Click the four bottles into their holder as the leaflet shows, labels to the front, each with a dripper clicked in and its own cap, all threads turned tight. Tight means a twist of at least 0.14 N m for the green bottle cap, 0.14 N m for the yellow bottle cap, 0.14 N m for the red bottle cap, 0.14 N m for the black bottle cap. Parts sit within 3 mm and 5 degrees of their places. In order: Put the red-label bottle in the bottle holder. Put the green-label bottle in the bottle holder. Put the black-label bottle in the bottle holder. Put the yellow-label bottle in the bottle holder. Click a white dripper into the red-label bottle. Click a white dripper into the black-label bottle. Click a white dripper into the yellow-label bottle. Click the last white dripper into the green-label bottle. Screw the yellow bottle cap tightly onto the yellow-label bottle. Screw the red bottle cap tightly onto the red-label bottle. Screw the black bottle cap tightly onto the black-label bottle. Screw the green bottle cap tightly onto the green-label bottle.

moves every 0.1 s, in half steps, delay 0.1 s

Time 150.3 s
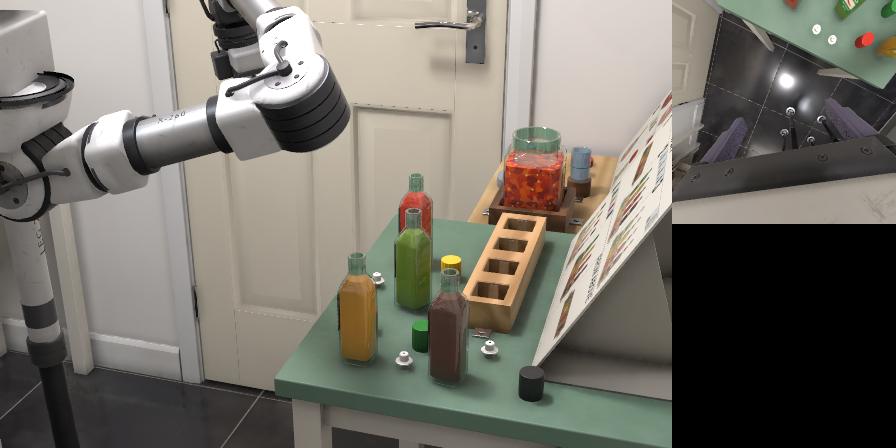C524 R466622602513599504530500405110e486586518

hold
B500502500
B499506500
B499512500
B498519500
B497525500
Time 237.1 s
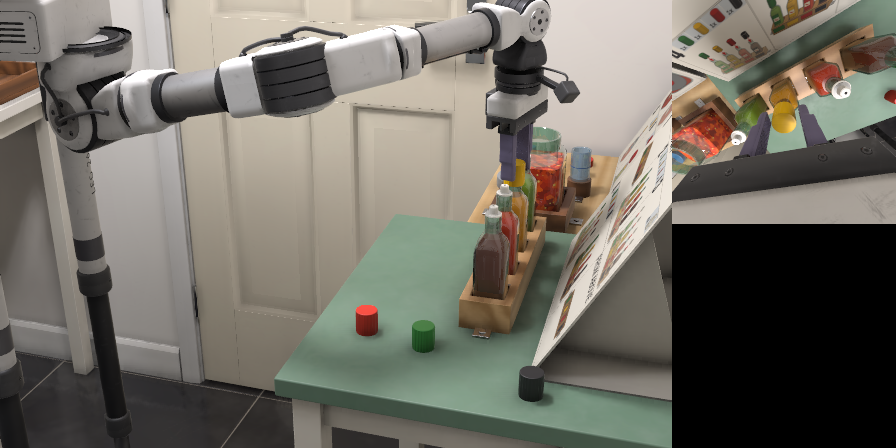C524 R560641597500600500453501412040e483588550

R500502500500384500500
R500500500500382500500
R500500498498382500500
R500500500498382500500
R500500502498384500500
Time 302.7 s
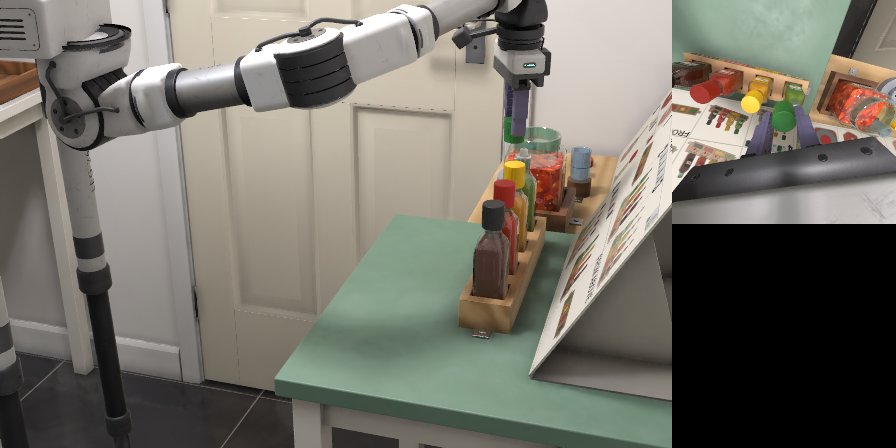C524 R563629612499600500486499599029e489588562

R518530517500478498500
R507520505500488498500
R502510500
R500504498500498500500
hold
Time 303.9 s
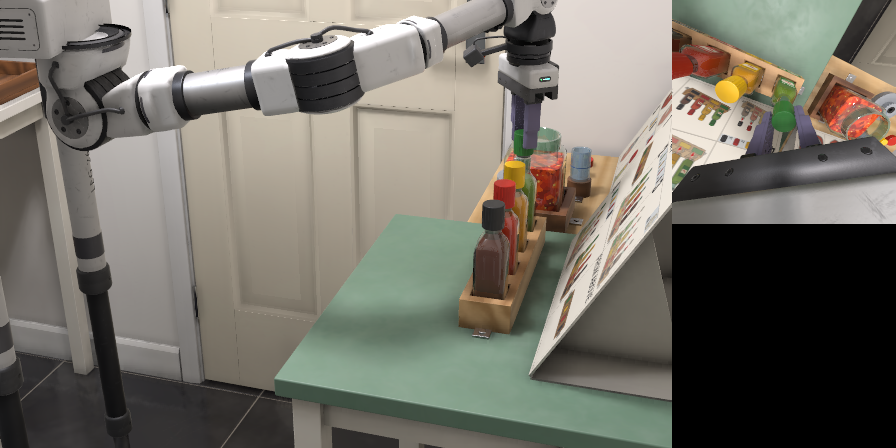C524 R567636615500600501472499596029e492592568

R500526500
R500518500
R500508500
R500506500
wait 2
R500506500500544500500
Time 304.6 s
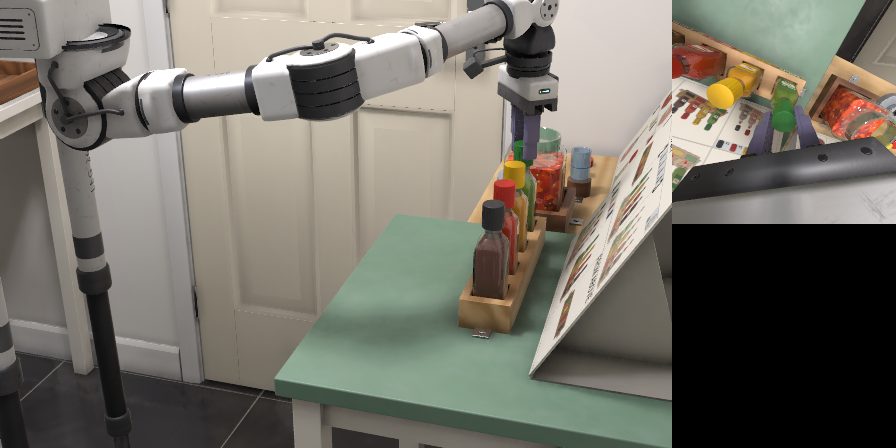C524 R567640615500600501472499596029e492594567

R500506500500590500500
R500506500500612500500
R500506500500614500500
R500506500502616500500
R500506500502616500500
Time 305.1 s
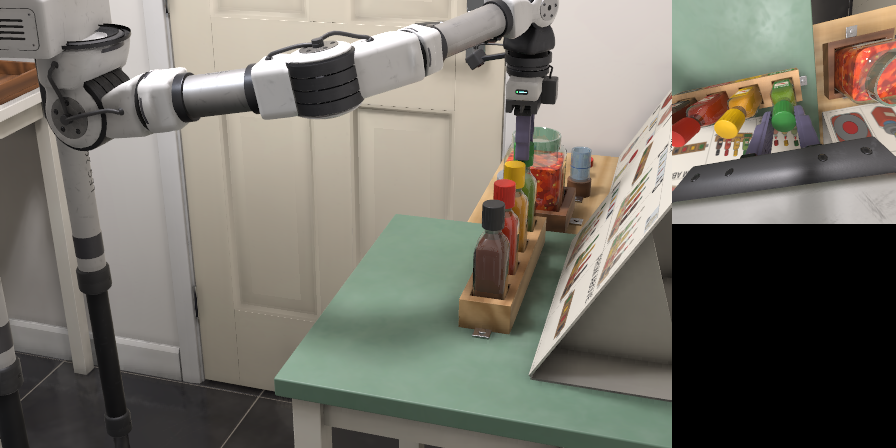C524 R567640615500600500540500592029e492593567

R500506500500614500500
R500506502500614500500
R500506502502616500500
R500506500502616500500
R500506500502614500500
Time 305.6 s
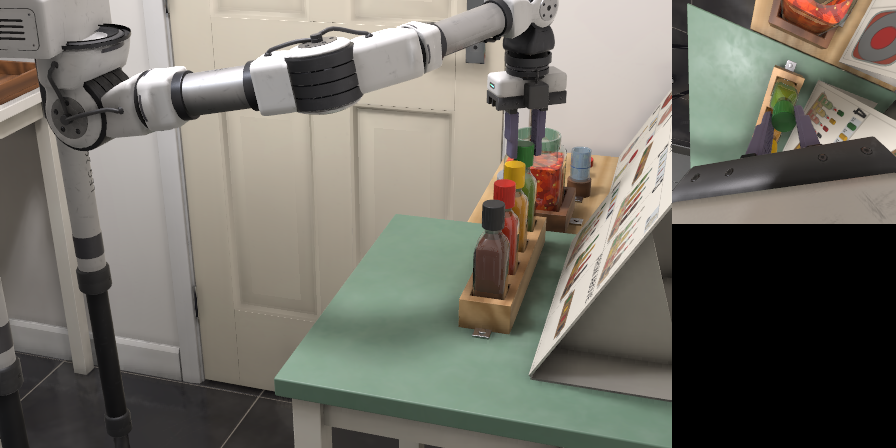C524 R567641615500600500599500514029e492592567

R500506500502614500500
R500506502502616500500
R500506502502616500500
R502506502502614500500
R502506500502614500500
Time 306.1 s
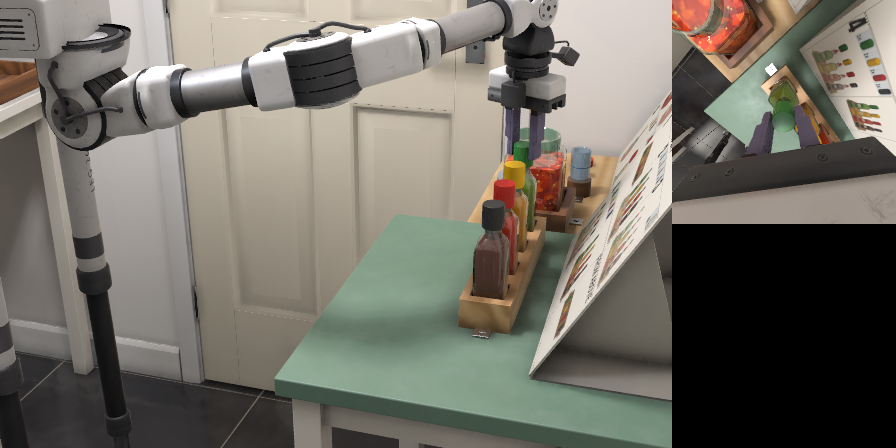C524 R567641615500600500564500423029e492590567

R502504500502616500500
R502504500502616500500
R502504502502614500500
R502504502502614500500
R502504500502616500500
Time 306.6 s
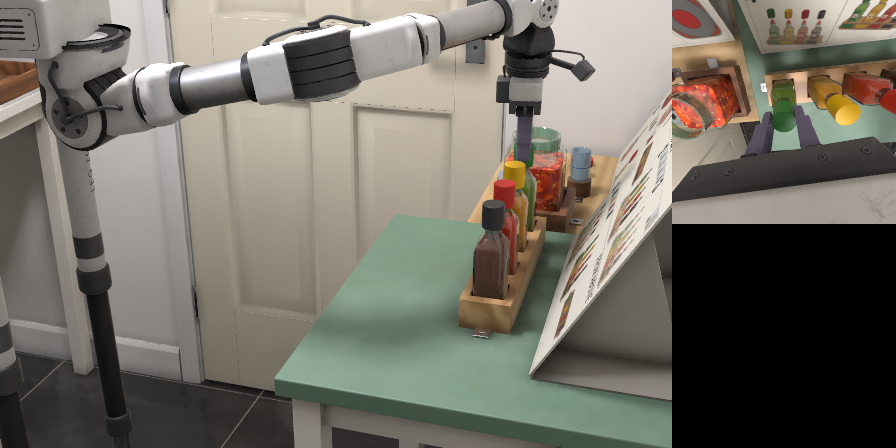C524 R567641615500600500469500405029e491588568

R502504500502616498500
R502504500502614498500
R502504500502614498500
R502504500502616500500
R502504500502616500500
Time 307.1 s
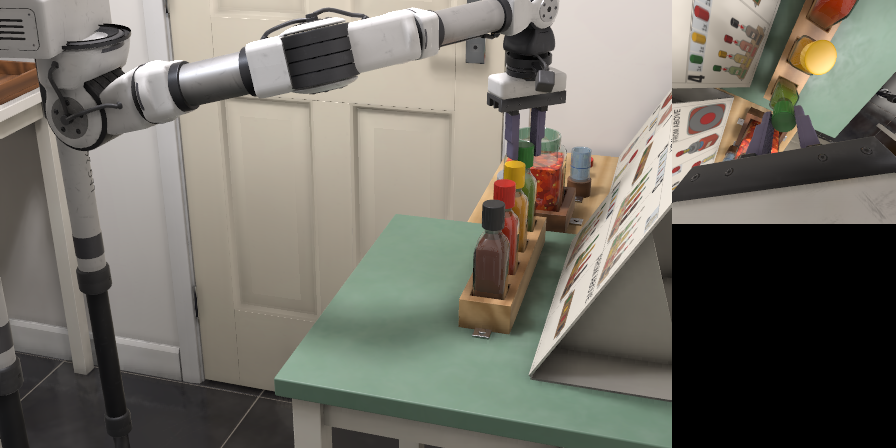C524 R567641615500600500403500475029e491585568

R502504500500614500500
R502502500500608500511
R500502500500570500500
R500502500500528498500
hold
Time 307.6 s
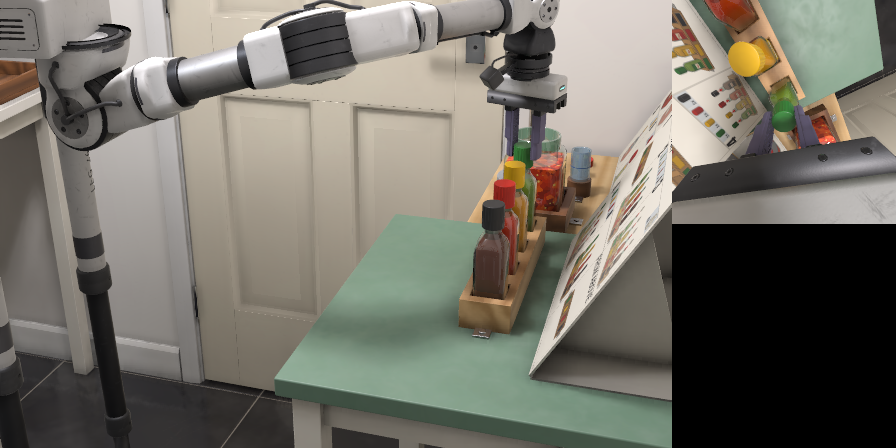C524 R567641615499600500420499560029e490583569

R500500500500502500500
hold
R500500502500492500500
R500500500500454500500
R500500500500412500500
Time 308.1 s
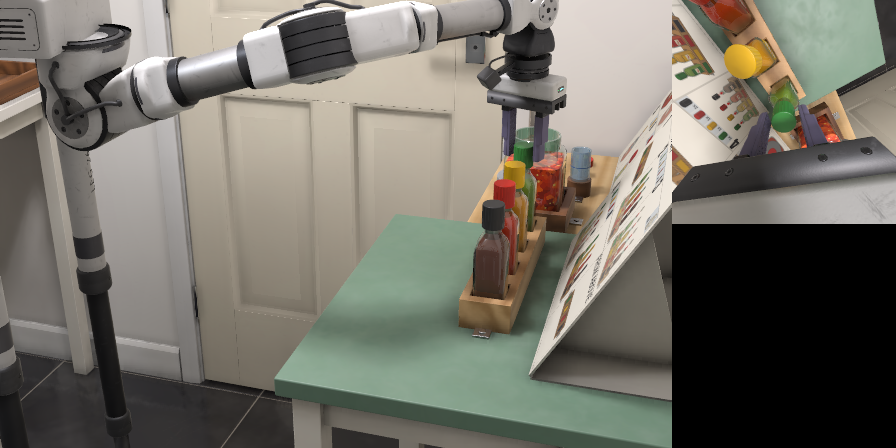C524 R567642615500600500421500561040e490583568

R500502500500388500500
R502502500500382500500
R500500500500382500500
R500500500500384500500
R500500500500384500500
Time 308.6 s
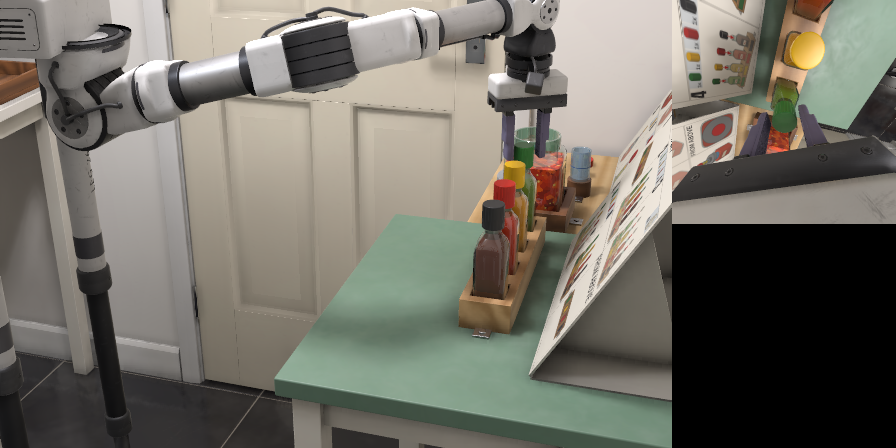C524 R567642615500600501403500474040e491586568

R500500500498382498500
R500500500498382498500
R500500500500382500500
R500500498500384500500
R500500500500384500500
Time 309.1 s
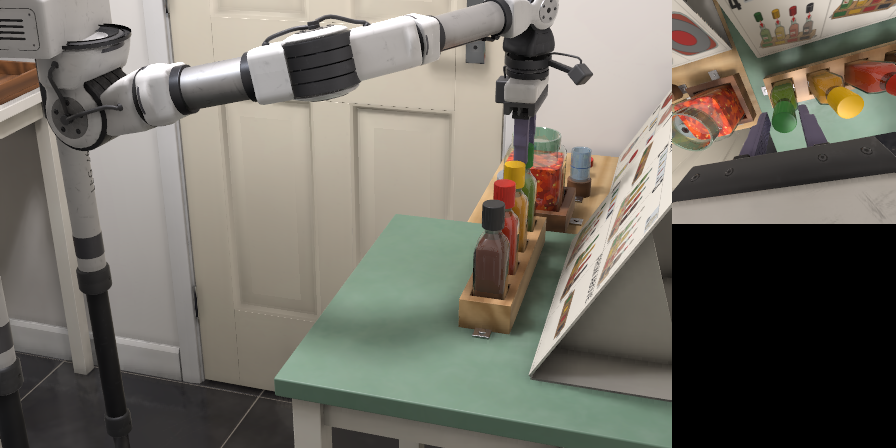C524 R567641615500600501474500403040e491588567

R500500500500384500500
R500500500500382500500
R500502500500382498500
R500502500500382498500
R500500500500384500500
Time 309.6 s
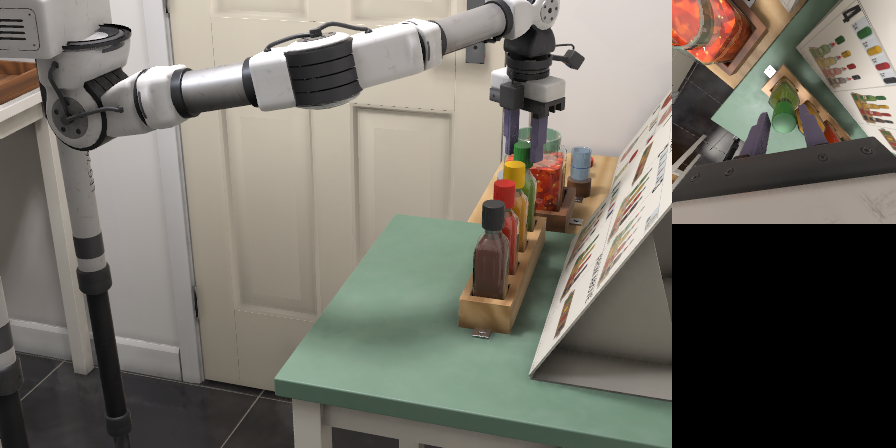C524 R567642615500600501571501429040e492591567

R500500500498384500500
R500500500498384500500
R500500500500390500500
R500500500500428500500
hold
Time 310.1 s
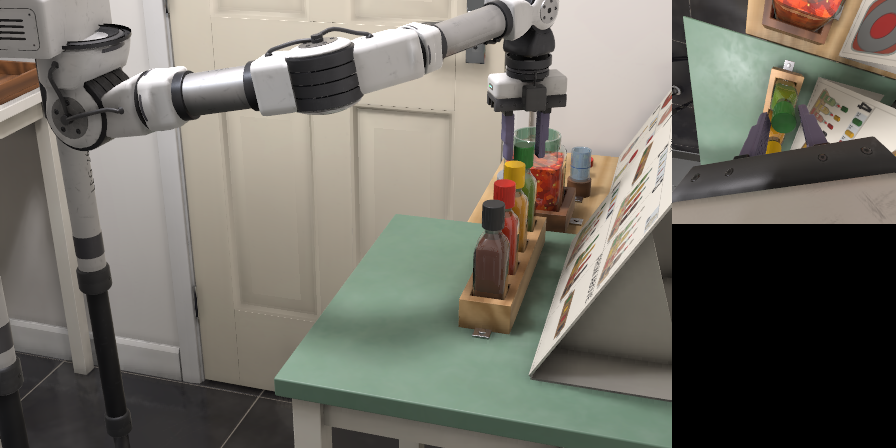C524 R567641615500600501597500524040e492592567

R500500500500496500500
R500500500500500500460
hold
hold
hold
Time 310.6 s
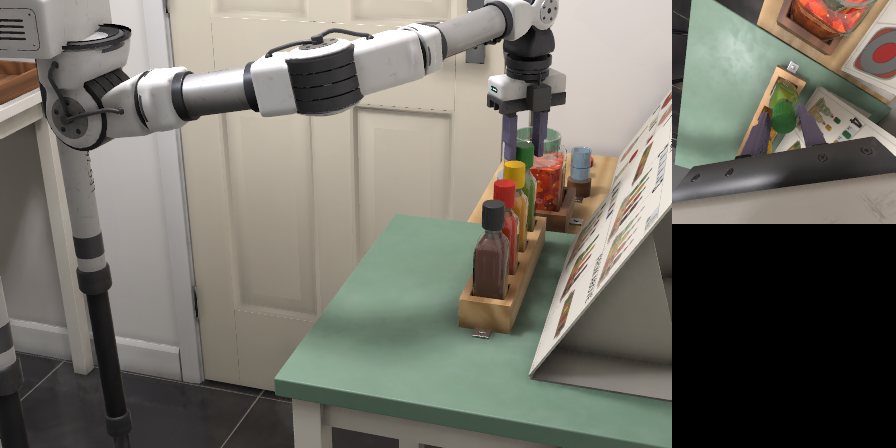C524 R567642615500600500593500536031e492593567

hold
hold
R500500500500508500500
R500500500500546500500
R500500500500590500500
R500500500502612500500
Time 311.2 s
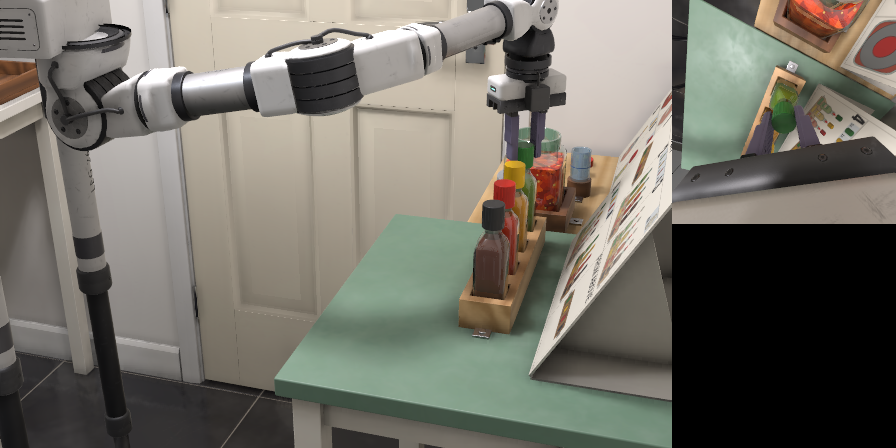C524 R567642615500600500597500524029e492592567

R500500500502616500500
R500500500502618500500
R500500500500618502500
R500500500502618502500
R500500500502616500500
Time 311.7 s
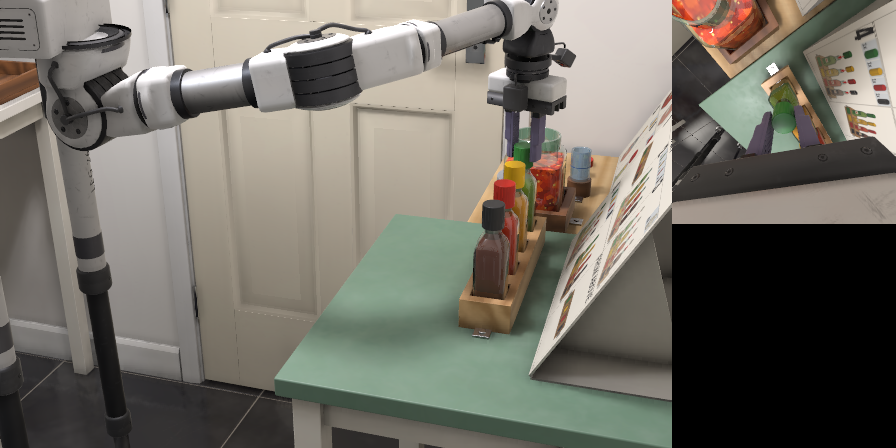C524 R567642615500600500571500429029e492591567

R500500500500616500500
R500500500500618500500
R500500500502618500500
R500500500502618500500
R500500502502616500500
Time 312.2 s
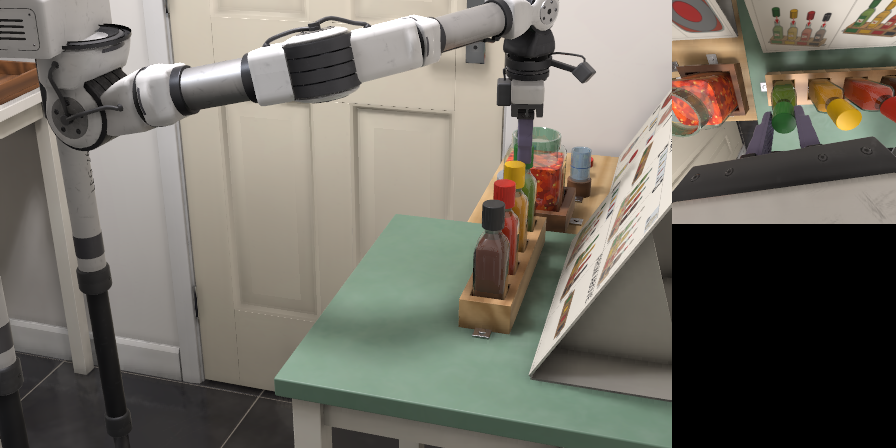C524 R567642615500600500474500403029e491588567

R500500502502616500500
R500500502502618500500
R500500502500618500500
R500500502500616500500
R502500502502616500500
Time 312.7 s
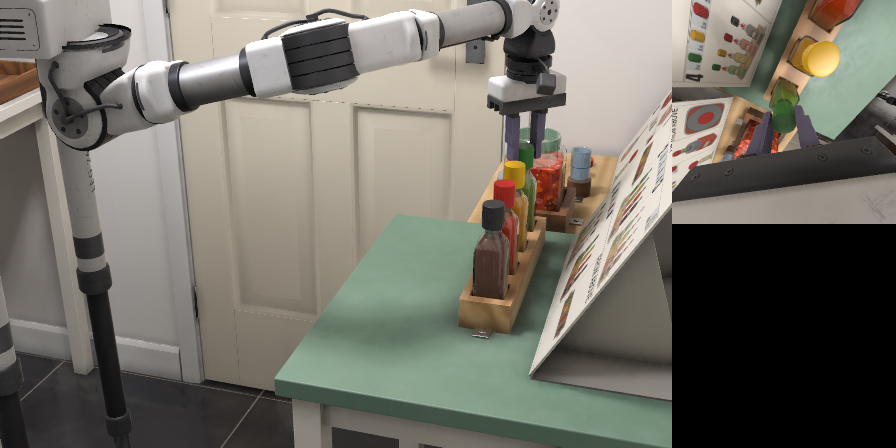C524 R567642615499600500404500474029e491586568

R502500502502618500500e497496504
R502500502500610500500
R502498502500570500500
R502498502500528498500
hold
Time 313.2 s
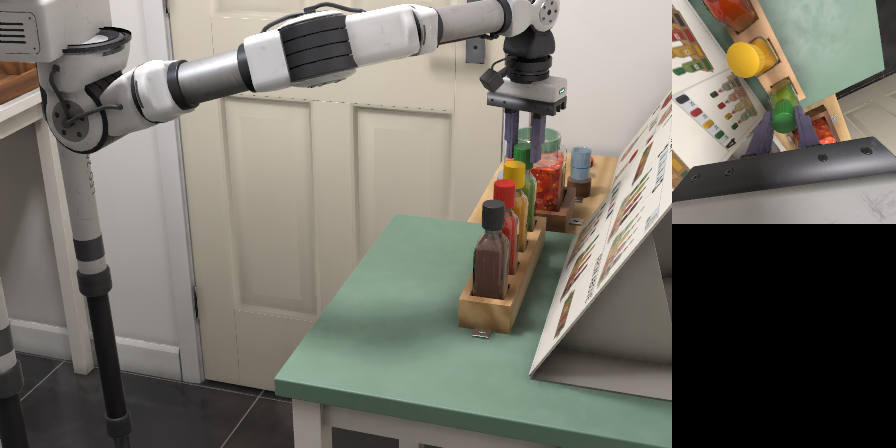C524 R567642615499600500420499561029e490584569

hold
R502498502502500498511
hold
hold
R502498502500498500500
